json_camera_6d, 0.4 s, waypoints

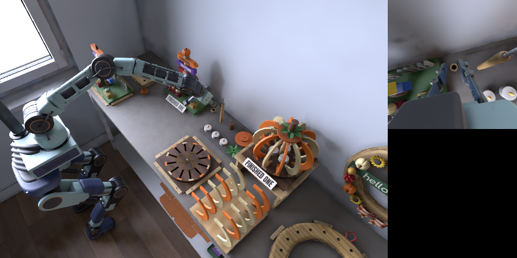R 100 -136 1362, 44 22 87, 64 60 -48, 35. Base. Camera 1053, -1 -62 -78
{"arm": {"position": [0.100, -0.136, 1.362], "rotation": [0.630, -0.767, -0.124, 0.638, 0.602, -0.480], "gripper": 0.035}, "base": [0.000, 0.000, 0.000]}

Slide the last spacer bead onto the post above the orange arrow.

{"arm": {"position": [0.104, -0.111, 1.399], "rotation": [0.629, -0.767, -0.124, 0.639, 0.602, -0.479], "gripper": 0.034}, "base": [0.000, 0.000, 0.000]}
